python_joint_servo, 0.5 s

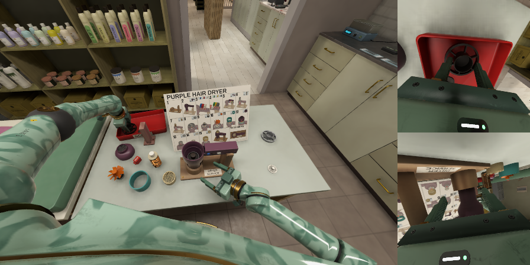R joints 14 34 -62 107 30 -14 1, 346 14 80, 44 82 -36, -88 47 -1, 82. L joints 68 44 -97 35 109 -57 -63, 542 540 36, 17 12 -98, 93 32 20, 52. Torso joints 392. Base. Head 12 52. Camera 122 16 642, 60 13 -79, 21 -98 0
right.servo_j([0.250, 0.601, -1.090, 1.870, 0.522, -0.238, 0.013])
right.gripper.move(0.082)
left.servo_j([1.186, 0.773, -1.691, 0.610, 1.909, -1.000, -1.095])
left.gripper.move(0.052)
torso.move(0.392)
base.move(0.000, 0.000, 0.000)
head.move(0.210, 0.908)

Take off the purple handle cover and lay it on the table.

right.servo_j([0.249, 0.601, -1.090, 1.868, 0.521, -0.236, 0.013])
left.servo_j([1.403, 0.990, -1.809, 1.064, 1.830, -1.133, -0.785])
head.move(0.208, 0.907)
